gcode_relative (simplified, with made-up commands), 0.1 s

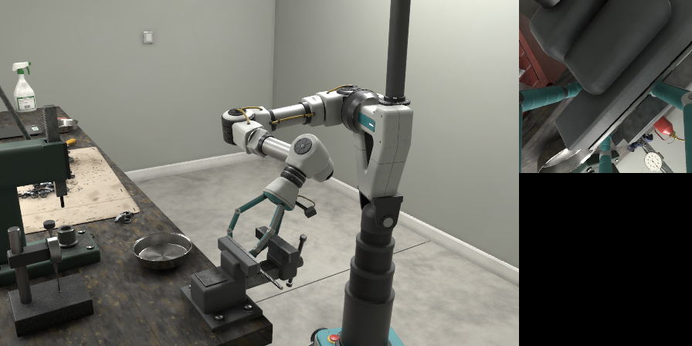R 483 282 73, 62 32 -72, 59 43 69, 52, tips 0 -33 199, 27 16 199, -28 16 200. Base. Camera 658 1269 655, -20 -91 -35, -98 20 2

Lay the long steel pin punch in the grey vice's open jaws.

G91 G1 X5.0 Y-14.8 Z1.1 A0.0 B0.0 C0.0 S52.3
